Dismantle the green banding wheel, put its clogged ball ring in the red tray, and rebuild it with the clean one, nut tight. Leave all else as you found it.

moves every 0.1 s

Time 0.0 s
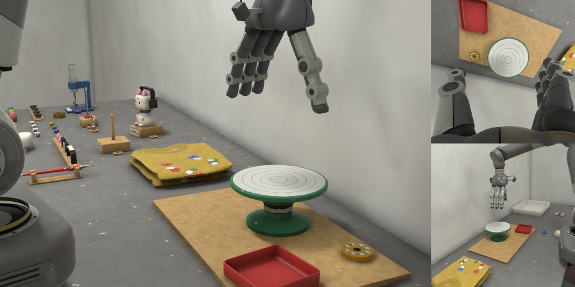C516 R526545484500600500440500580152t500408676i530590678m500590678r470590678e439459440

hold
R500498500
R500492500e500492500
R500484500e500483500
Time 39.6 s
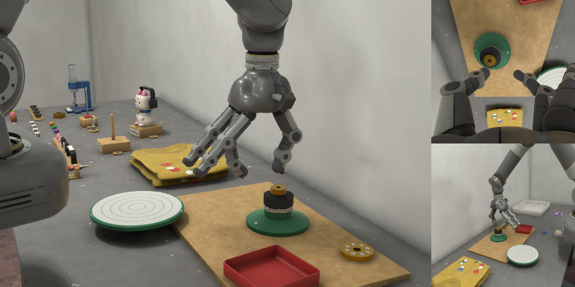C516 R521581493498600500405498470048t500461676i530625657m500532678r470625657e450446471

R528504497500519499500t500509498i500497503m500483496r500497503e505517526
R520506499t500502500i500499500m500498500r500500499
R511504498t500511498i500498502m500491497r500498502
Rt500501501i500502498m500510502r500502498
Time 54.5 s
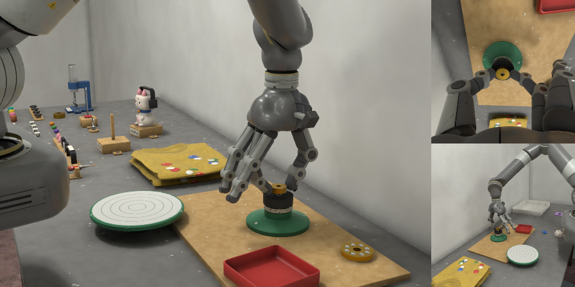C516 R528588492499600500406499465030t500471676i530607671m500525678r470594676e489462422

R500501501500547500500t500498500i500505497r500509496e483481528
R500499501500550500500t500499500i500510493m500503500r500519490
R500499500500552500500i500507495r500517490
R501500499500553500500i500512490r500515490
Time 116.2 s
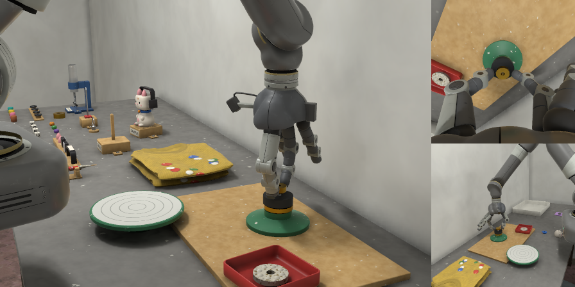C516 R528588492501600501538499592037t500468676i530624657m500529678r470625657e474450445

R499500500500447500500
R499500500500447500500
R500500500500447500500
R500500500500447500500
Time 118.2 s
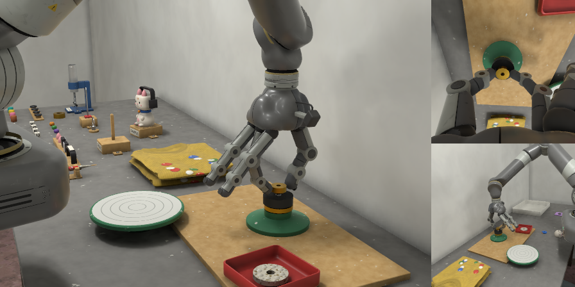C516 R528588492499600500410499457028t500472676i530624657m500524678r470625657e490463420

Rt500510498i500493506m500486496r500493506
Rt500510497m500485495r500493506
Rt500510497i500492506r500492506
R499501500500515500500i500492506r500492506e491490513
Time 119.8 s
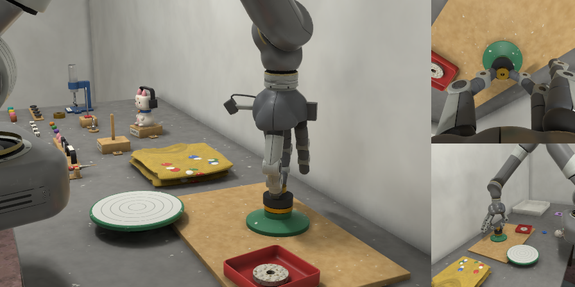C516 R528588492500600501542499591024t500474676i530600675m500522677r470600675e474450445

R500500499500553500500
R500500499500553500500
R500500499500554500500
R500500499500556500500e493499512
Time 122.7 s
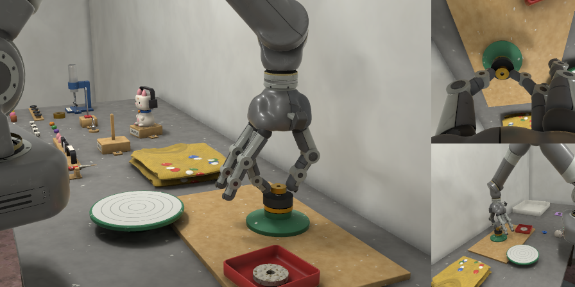C516 R527588492500600500403499476030t500471676i530600675m500524678r470600675e454454481

R500500500500467500500
R500500499500457500500t500498500i500503498m500503500r500503498
R501500499500451500500i500514491m500503500r500514491
R501500500500446500500i500519488r500515491
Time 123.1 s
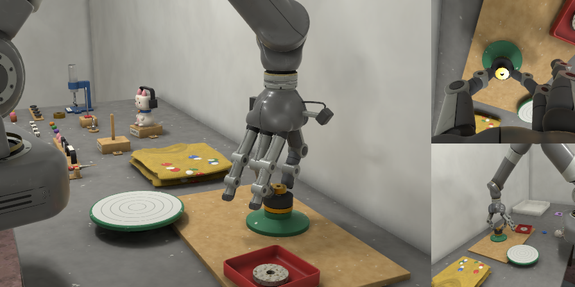C516 R527589492500600499432499426036t500468676i530603672m500527678r470603672e457452476

R501500500500444500500i500516489r500515489
R500500499500444500500i500512491r500512490
R500500500500444500500i500507494r500510492
R500500500500444501500i500505495
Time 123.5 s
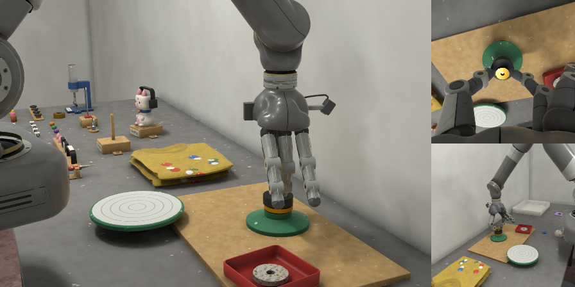C516 R528589492500600499523499403037t500468676i530622659m500529678r470623658e461450468

R500500500500444501500i500502498
R501500500501444500500i500505496r500501499
R500499500501444500500i500503497
R500499500500444500500i500503497
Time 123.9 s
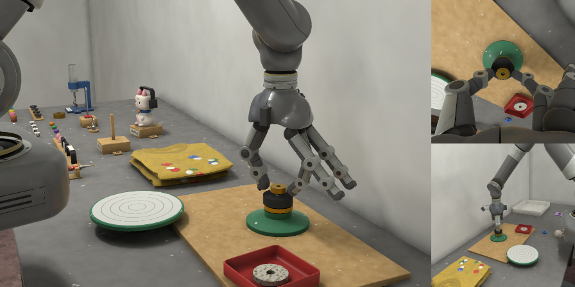C516 R528589492501600500584499446037t500468676i530623658m500529678r470624658e465449461

R500500500500445500500
R500500501500445500500r500502498
R500500500500444500500e512501482
R500500500500444501500
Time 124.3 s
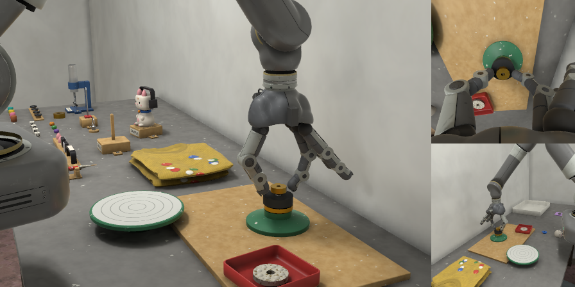C516 R528589492501600500592499539037t500468676i530624657m500529678r470623659e469449454

R500500500500444501500r500503497
R500500501500444500500
R500500500500446500500
R500500500500447500500
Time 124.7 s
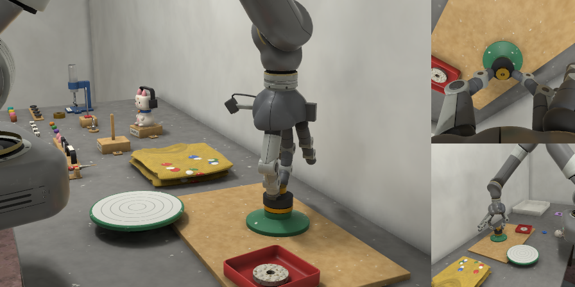C516 R528589492500600500531500595037t500468676i530624657m500529678r470623659e473450447

R500500500500447500500
R499500500500446500500
R499500500500447500500
R500500499500447500500
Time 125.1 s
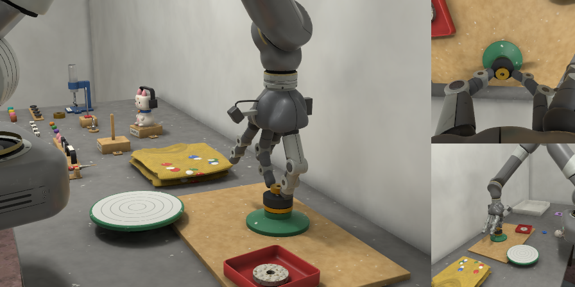C516 R527589492500600500450500587037t500468676i530624657m500529678r470623659e477452441

R500500499500447500500
R499500500500447500500
R499500500500447500500
R500501500500447500500
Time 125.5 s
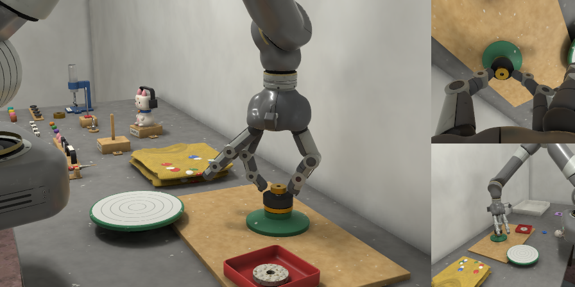C516 R527589492500600500403500522037t500468676i530624657m500529678r470623659e481454435

R500501499500447500500e513511481
R500500499500447500500e521520468
R501499499500461500500e520520470
R501500500500484500500
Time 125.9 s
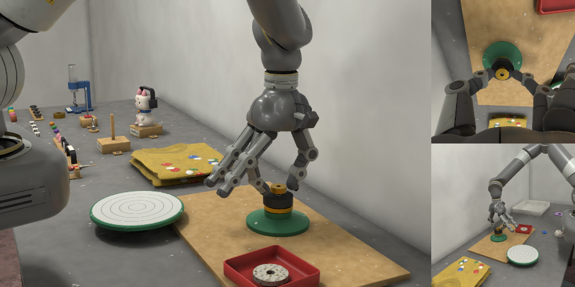C516 R528588492500600500409500458037t500468676i530624657m500529678r470622659e488461423

R499500501500497500500
hold
R500500500t500501500r500502498
Rt500510500m500491500
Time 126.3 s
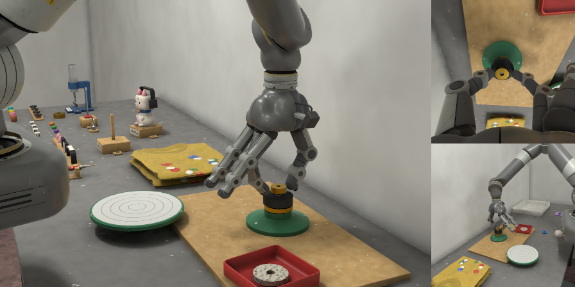C516 R527589492500600500410500457037t500469676i530624657m500529678r470622659e488461423

Rt500502499m500497499
Rt500506498i500496503m500492498r500500499
Rt500500499i500501500m500496500r500503497
Rm500497501
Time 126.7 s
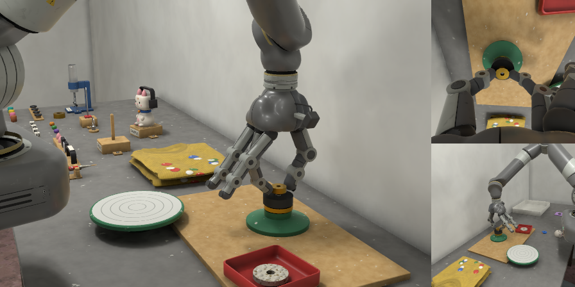C516 R527589492500600500410500457027t500472675i530623658m500522677r470619662e488461423

Rt500501500i500502498m500500501
Rt500506499i500496503m500495498r500502498
Rt500509498i500493506m500489496r500497502
R500500500500514500500t500510497i500492506m500488495r500494505
R500500500500535500500t500510497i500492506m500487495r500494505e491490515
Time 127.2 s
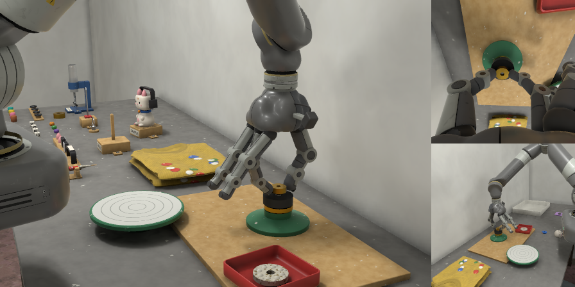C516 R527589492500600500406500465025t500473675i530618662m500521677r470614666e488461423

R500500500500548500500i500492506r500496503
R500499501500551500500i500492505r500496503
R501499500500551500500i500492505
R500499500500552500500i500492505r500497502
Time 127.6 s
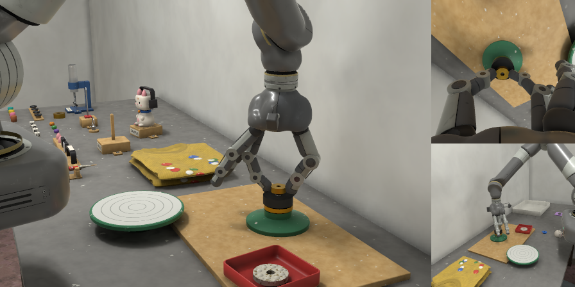C516 R528589492500600500408500539024t500474675i530608669m500521677r470610669e483456431

R500500500500553500500i500492505
R500500500500554500500i500492504
R500499500500554500500i500491504
R500499500500553500500
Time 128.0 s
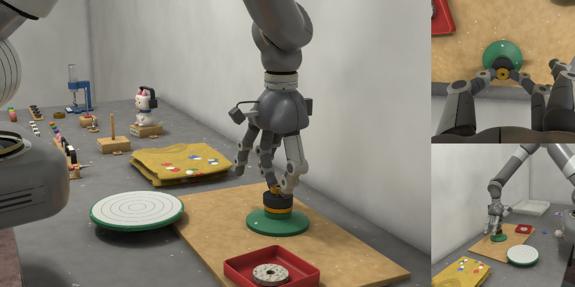C516 R528589493500600501467500594024t500474675i530599674m500521677r470608670e479453437

R500500500500553500500
R500500500500553500500
R500500500500554500500
R500499500500554500500
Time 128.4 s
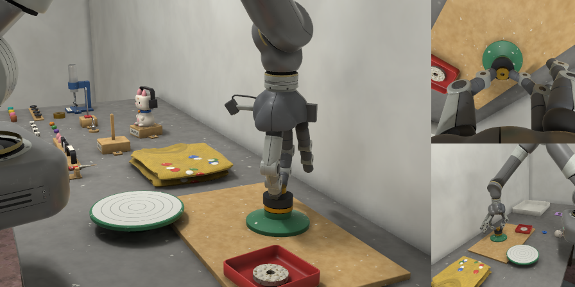C516 R528589492500600500547499588024t500474675i530595675m500521677r470608670e475451444

R500499500500553500500
R500500500500554500500
R500500500500555500500e492499512
R500500500500556500500
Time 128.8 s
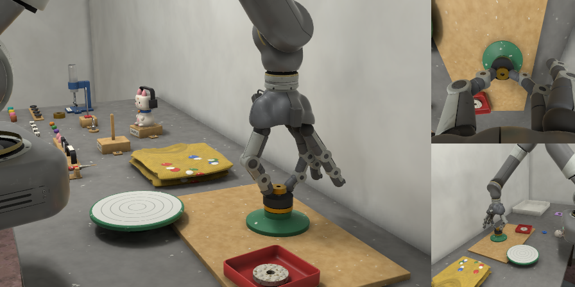C516 R528589492500600500597500523024t500474675i530595675m500521677r470608670e472450451

R500500500500556500500
R500499500500556500500
R499499500500556500500
R499500500500556500500
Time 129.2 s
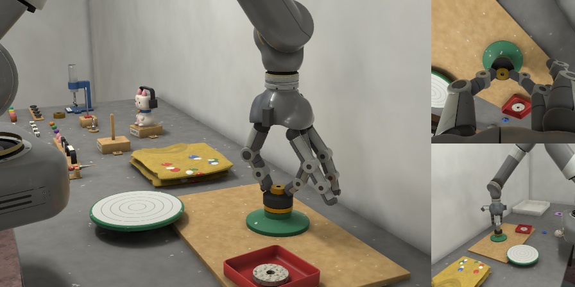C516 R528589492500600500580500441024t500474675i530595675m500521677r470608670e468450457

R499500500500556500500
R500500500499556500500
R500500500499556500500e492501514
R499500500500556499500
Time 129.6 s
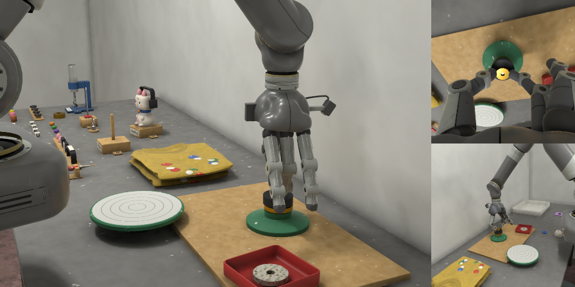C516 R528589492500600499506499400024t500474675i530595675m500522677r470608670e464450464

R499500500500556499500
R500500500500556500500
R500500500500556500500
R500500500500556500500
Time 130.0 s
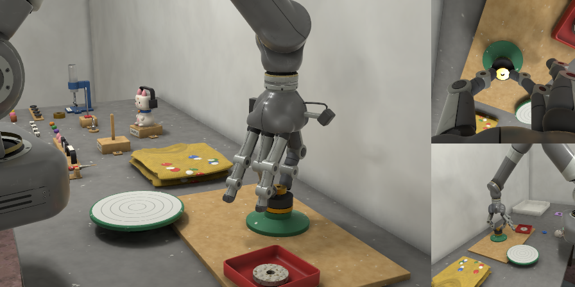C516 R528589492500600500428500431024t500474675i530595675m500522677r470608670e460451472

R500500500500555500500
R500500500499539500500e494503511
R500499500499516500500
hold
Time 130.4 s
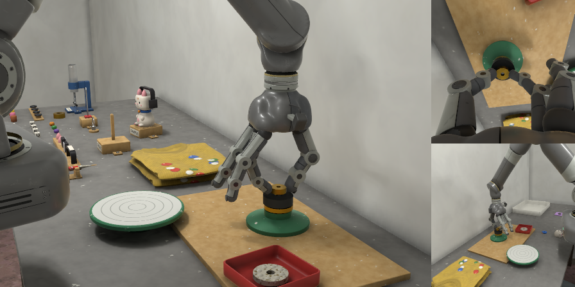C516 R528589492500600500402499481024t500474675i530595675m500522677r470608670e457453477

hold
Rt500506499m500491497
R500499500t500501500m500498500e497501504
R500498500t500499500m500501500e497501504
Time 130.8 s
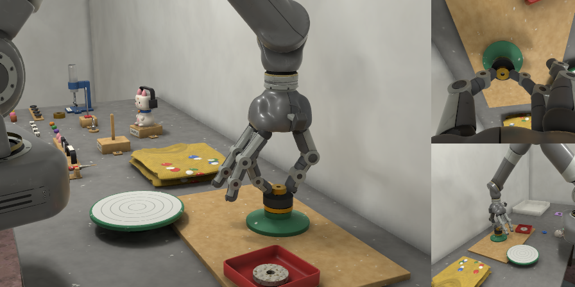C516 R528589492500600500402500481025t500474676i530595675m500522677r470608670e456453478

R500499500500497500500t500498500m500502500e498501502
R500500499500482500500t500497499m500503499e501499498
R500501499500466500500t500497500
R500501500500457500500i500505498m500503500r500503498
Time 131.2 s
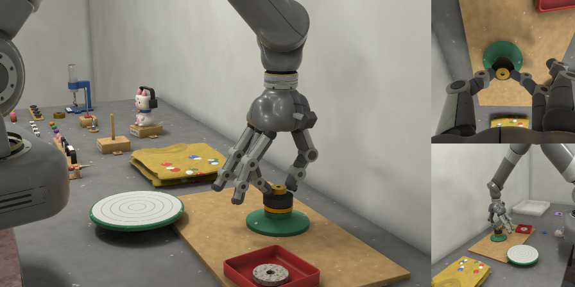C516 R528589492500600499411500455031t500471675i530595675m500525677r470608670e457452476

R500500500500450500500t500498500i500517491m500503500r500509493
R500499500500445501500i500518490m500503501
R500500499500444501500i500516490r500508493
R501500500501444500500i500513491r500510492
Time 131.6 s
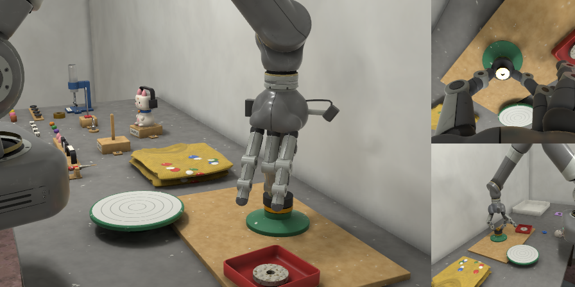C516 R528589492500600499472499404036t500469675i530613666m500528678r470616664e461451469

R500500500501444500500i500510492m500501500
R500500500500444500500i500508494r500506495
R501500500500444500500
R501499500500444500500
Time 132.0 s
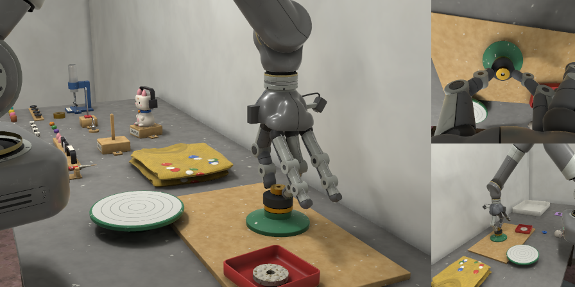C516 R528589492500600499555499417037t500469675i530624657m500529678r470623658e465450462

R500499500500444500500r500502498
R500500500500445500500r500503497
R500500500500445501500e511501481
R500500500500444501500
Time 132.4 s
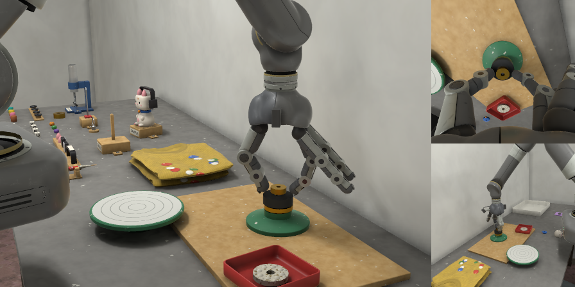C516 R528589492501600500599499488037t500469675i530625657m500529678r470622659e469449455

R500500500500444500500
R500500501500445500500
R500500501500446500500
R500500500500447501500
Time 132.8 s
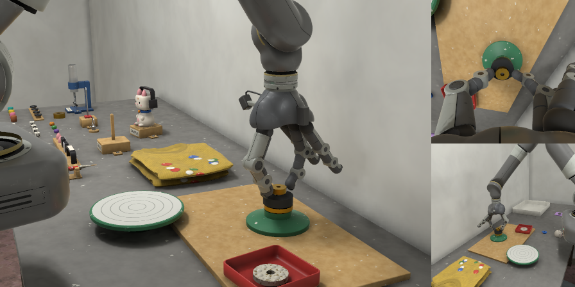C516 R528589493501600500574499568037t500469675i530625657m500529678r470622659e473450448

R499500500500447501500
R499500500500447500500
R499500500500447500500
R500500500500447500500
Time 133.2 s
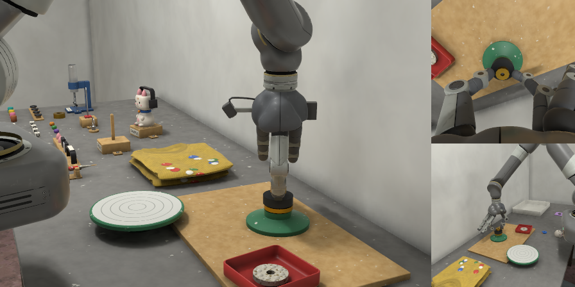C516 R527589493500600500500500600037t500469675i530625657m500529678r470622659e476452442

R500500500500446500500
R500500499500446500500e512507482
R500500499500447500500
R500501499500447500500
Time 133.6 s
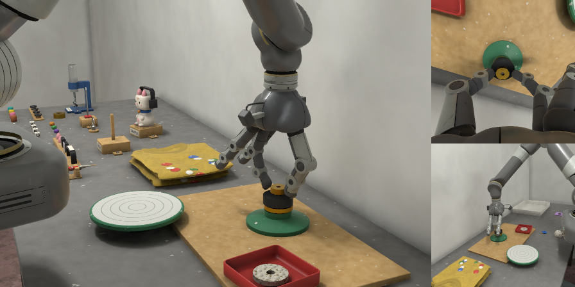C516 R528589492500600500426500567037t500469675i530625657m500529678r470622659e481454435

R499500500500447500500
R499500500500447500500
R500501499500446501500e517516476
R500501500500445501500e527530461
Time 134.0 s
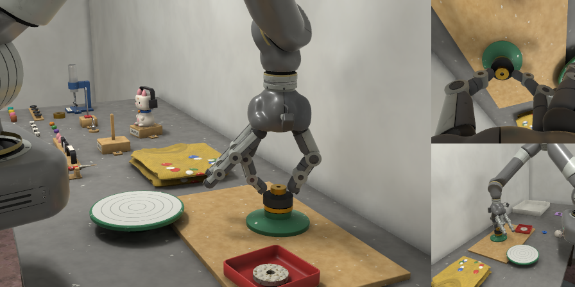C516 R527589492499600500400499490037t500469675i530625657m500529678r470622659e486459427

R502500500500462500500e521526467
R501499500500485499500
hold
hold
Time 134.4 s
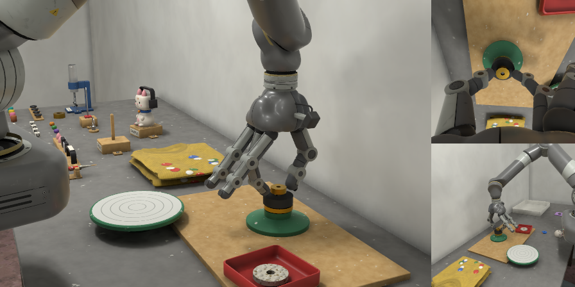C516 R527589492500600500410500457037t500469675i530625657m500529678r470622659e491465419

hold
hold
Rt500505500m500495500r500503498
Rt500504500m500496500
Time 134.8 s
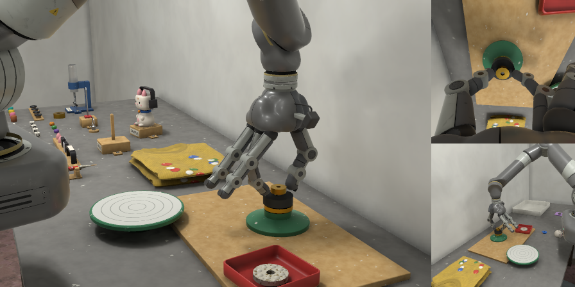C516 R527589492500600500410500457035t500470675i530625657m500528678r470623659e491465419

Rt500507498i500498502m500489497r500500499
Rt500503500i500500499m500497500r500501499
Rt500499501m500497501
Rt500507498i500499500m500490497r500499501
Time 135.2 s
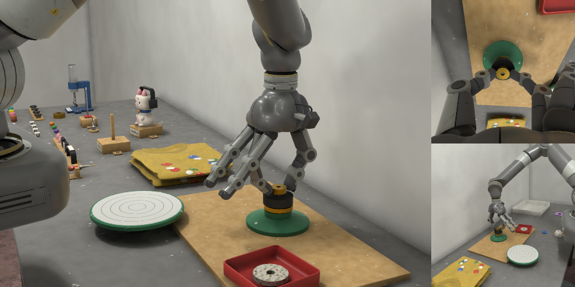C516 R528589492500600500410500457027t500473675i530623659m500523677r470624657e491465419

Rt500517494i500498502m500475490r500493506
Rt500525489i500496503m500465482
R500500499500507500500t500524490i500494505r500492506
R500502499500528500500t500524490i500493505m500465483r500492506e488484520
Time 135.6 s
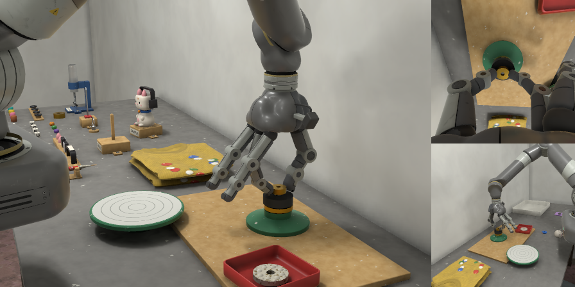C516 R527589492500600500408500461022t500475675i530616664m500521677r470618663e491465419

R500502499500546500500i500492506r500492506e479474535
R500501499500552500500r500492505
R500501499500553500500i500495503r500492505
R500501499500552501500i500498501r500492505
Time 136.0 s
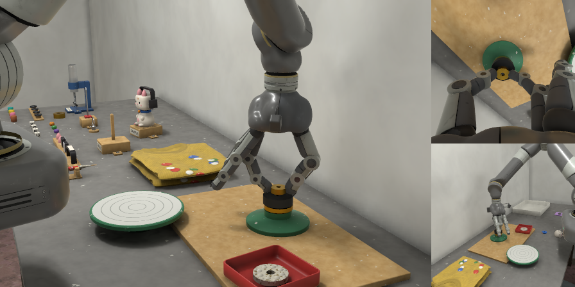C516 R528589492500600500406500535022t500475674i530608670m500521677r470608670e484457430

R500501499500552500500r500492505
R500501499500553500500i500497502r500492504
R500501499500553500500
R500501499500554500500i500496502r500496502
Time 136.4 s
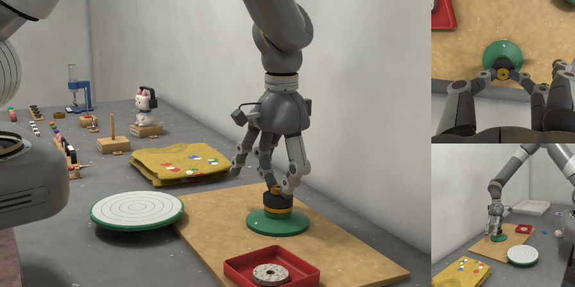C516 R528589492500600501460499592022t500475674i530605672m500521677r470598675e480454437

R500501499500555500500t500523491i500499500r500496502
R500501499500554501500i500499500
R501501499500554501500i500497501
R500501500499554500500i500495502r500499500
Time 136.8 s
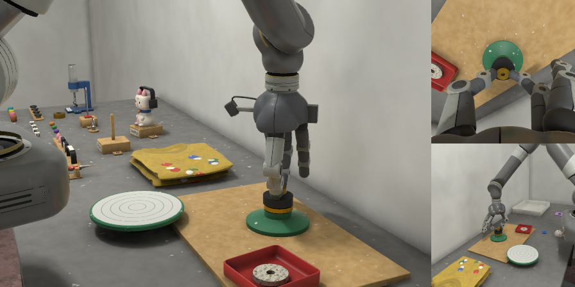C516 R528589492500600501542499591022t500476674i530602673m500521677r470595676e476451443

R500501500499554500500
R501501499500554500500i500495502
R501501499500554500500
R500502499500554500500
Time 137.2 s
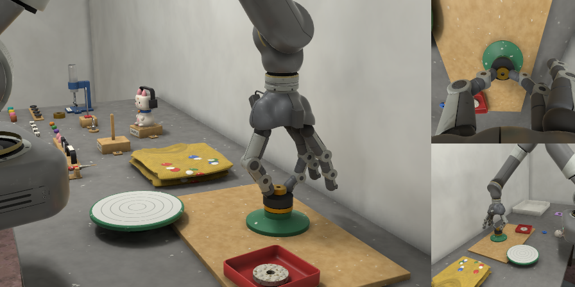C516 R528589492500600500595500530022t500475675i530596675m500521677r470594676e472450450

R500502499500554500500
R501501499500555500500
R501501499499555500500e493501514
R500501499499554500500
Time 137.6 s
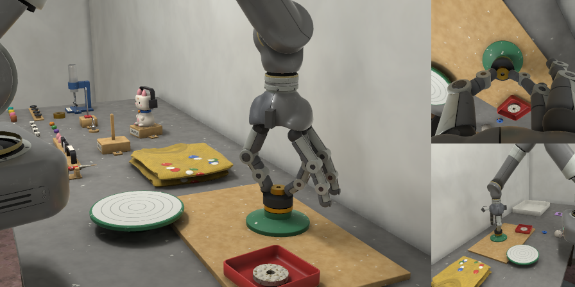C516 R528589492500600500586500448022t500475675i530596676m500521677r470594676e468450457

R500502499500554500500
R500502499500554500500
R500502499499552500500
R501502499499541500500
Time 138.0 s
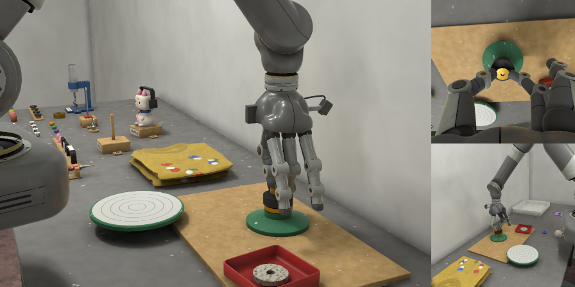C516 R528589492500600500520500402022t500475675i530596676m500521677r470594676e465450464

R501503499500530500500
R501503499500525500500
R500503499499524500500
R500503499499524500500
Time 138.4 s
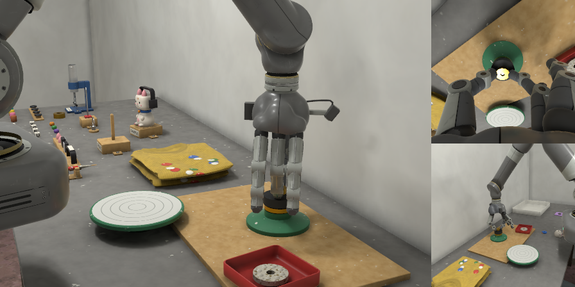C516 R528590492500600500477500403022t500475675i530596676m500521677r470594676e462451468

R500503499500524500500
R500503499500524500500
R500503499499524500500e498502506
R500503499499525500500
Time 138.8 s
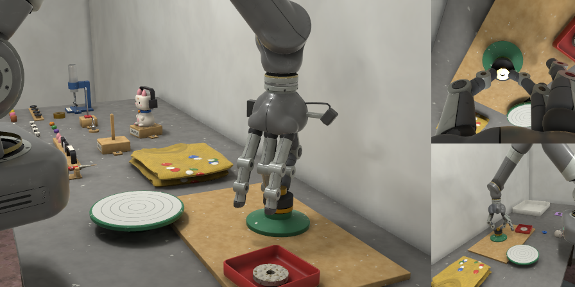C516 R528590492500600500444500417022t500475675i530596676m500521677r470594676e461451471

R500503499500524500500
R500503499500518500500
R499502500500512501500
R500500500500497500500
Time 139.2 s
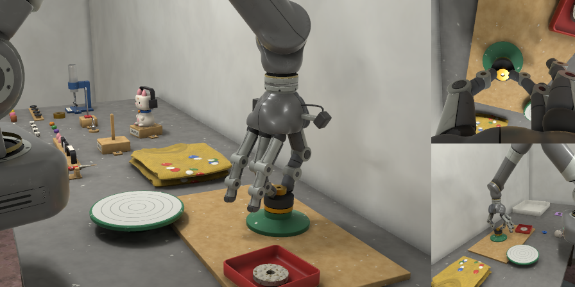C516 R528590492500600500424500436023t500475675i530596676m500521677r470594676e460452473

hold
hold
hold
hold
Rt500516494m500476490
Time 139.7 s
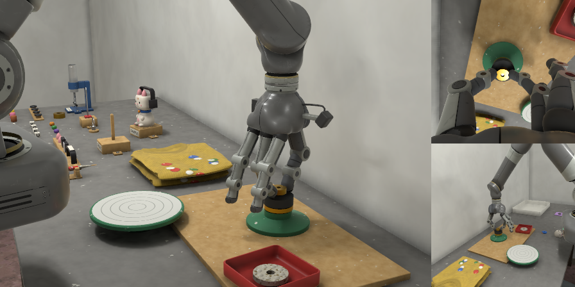C516 R528590492500600500428500431023t500475675i530596676m500521677r470594676e460451472

R500499501t500504499m500494498
R500497501t500499500m500501500
R499494500t500498500m500502500
R499488500t500497500m500502500
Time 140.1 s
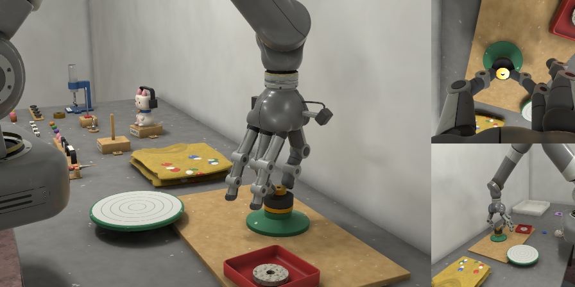C516 R528588492500600500428500431027t500473675i530596676m500523677r470594676e459451472

R500483500t500494500i500504498m500505500r500504498
R501481500t500492500i500515492m500510500r500515492
R501482500t500493500i500520488r500520489
R500489500i500519488m500506501r500520488
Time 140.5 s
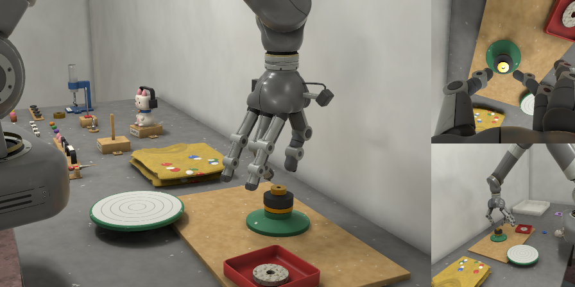C516 R528580492500600500428500431041t500466675i530608669m500531677r470607670e455448469

Rt500497501i500514490m500503501r500516489
R500500500i500510493r500510492
Ri500506495m500501500r500506495
R498499500500499500500t500496500m500504500r500503497
